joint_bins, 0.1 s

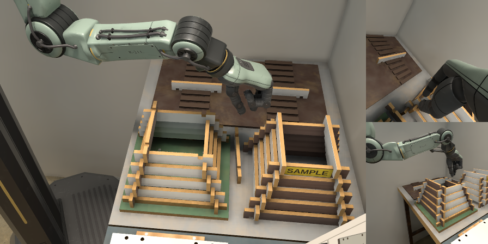R joints 42 4 101 20 -69 -35, 523 -286 162, 6 -7 -100, 99 -15 7, 2, tips 19 41 149, 22 71 151, 8 53 89, -13 48 80. Torso joints 835. Base. Camera 160 -864 818, 22 65 -73, 94 -34 -2

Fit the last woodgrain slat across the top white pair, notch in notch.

137 127 122 132 133 136 4 128 128 128 128 128 128 128 128 128 128 128 128 128 128 128 128
